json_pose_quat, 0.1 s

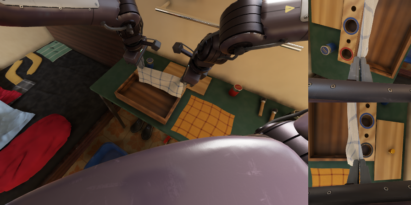R 418 -234 196, 37 5 -93, 73 -63 26, 2. L 549 -80 197, 20 -16 -97, -74 62 -26, 2. Base. Camera 120 -19 583, 49 -14 -86, -27 -96 0
{"right": {"position": [0.418, -0.234, 0.196], "rotation": [0.059, 0.884, 0.427, 0.182], "gripper": 0.002}, "left": {"position": [0.549, -0.080, 0.197], "rotation": [0.055, -0.417, 0.900, -0.117], "gripper": 0.002}, "base": [0.000, 0.000, 0.000]}

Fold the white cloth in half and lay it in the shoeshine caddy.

{"right": {"rotation": [0.058, 0.884, 0.428, 0.181], "gripper": 0.000}, "left": {"position": [0.550, -0.081, 0.196], "rotation": [0.056, -0.418, 0.900, -0.116], "gripper": 0.000}, "base": [0.001, 0.006, 0.046]}
